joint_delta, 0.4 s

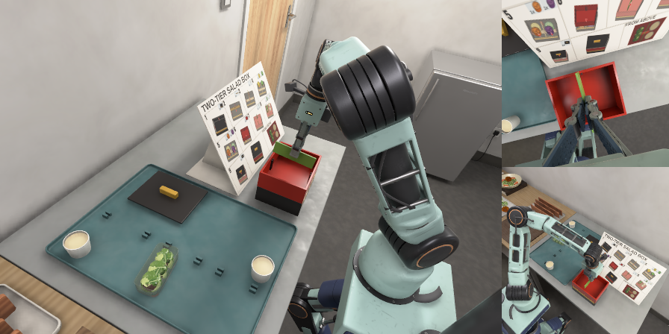R joints -39 39 -102 119 45 73 -80, 338 -220 163, 9 0 -100, 0 -100 0, 3. Torso joints 302. Base. Camera 229 491 663, 24 -73 -64, -90 -41 12

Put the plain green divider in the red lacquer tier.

R504503513516504480493497 B500500500
